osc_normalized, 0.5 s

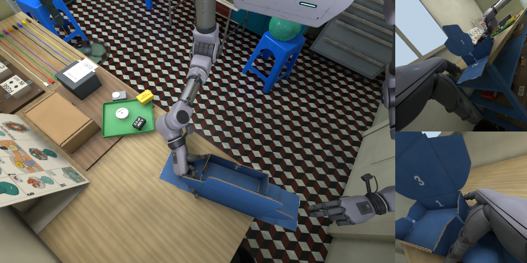R 440 -57 827, 2 85 -53, 100 -6 -5, 95, tips 12 -29 115, 28 122 116, 5 40 64, -11 38 58, -27 36 58. L 421 364 821, 26 -46 -85, -41 74 -53, 96, tips 15 12 123, 26 -105 124, 5 -106 125, -11 -40 66, -27 -38 59. Base. Camera 613 -64 1506, -44 -8 -89, -30 95 6

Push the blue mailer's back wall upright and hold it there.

[0.001, 0.004, -0.016, -0.061, 0.002, 0.001, -1.00, -0.009, -0.012, -0.010, 0.000, 0.000, 0.000, 0.000, 0.000, 0.000, 0.000, 0.000, 0.000, 0.001, -0.002, -0.007, 0.000, 0.000, 0.000, 0.000, 0.000, 0.000, -1.00, 0.000, 0.000, 0.000, 0.000, 0.000, 0.000, 0.000, 0.000, 0.000, 0.000, 0.000, 0.000, 0.000, 0.000, 0.000, 0.000, 0.000, 0.000]
